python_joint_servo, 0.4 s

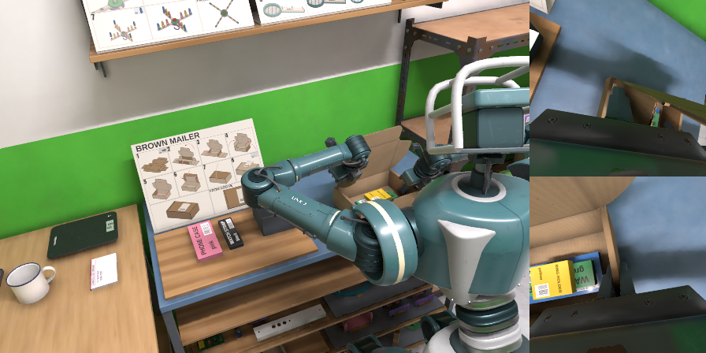R joints 88 47 -95 130 56 -80 80, 434 -136 820, 50 6 -86, 12 -99 0, 9. L joints 97 38 -87 123 -114 85 -83, 462 90 906, 54 -8 -83, 14 -97 19, 0. Torso joints 252. Base. Camera -502 587 1630, 81 -20 -54, -29 -95 -8
right.servo_j([1.544, 0.822, -1.651, 2.270, 0.975, -1.399, 1.396])
right.gripper.move(0.009)
left.servo_j([1.698, 0.660, -1.526, 2.140, -1.986, 1.483, -1.450])
left.gripper.move(0.000)
torso.move(0.252)
base.move(0.000, 0.000, 0.000)

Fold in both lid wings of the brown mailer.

right.servo_j([1.534, 0.815, -1.663, 2.266, 0.957, -1.391, 1.391])
right.gripper.move(0.000)
left.servo_j([1.731, 0.478, -1.580, 1.970, -2.007, 1.556, -1.503])
